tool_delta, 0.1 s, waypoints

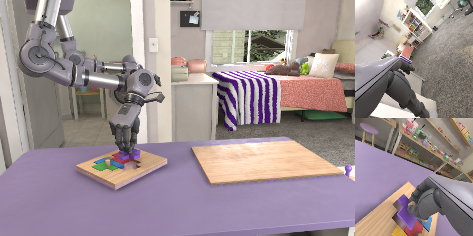R -154 330 836, 0 100 -1, -42 0 -91, 7, tips 15 36 124, 21 58 125, 5 57 125, -12 43 56, -28 40 51. L -162 287 1728, 8 94 34, -80 26 -54, 96, tips 15 12 123, 26 -105 124, 5 -106 125, -16 -106 122, -40 -102 103. Base. Camera 413, 0 27 96, 100 1 0

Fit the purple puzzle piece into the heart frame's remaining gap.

R500500500500500499493t501508498i500495498m500497498r500499501l500500500 L500500500500500500500 B500500500
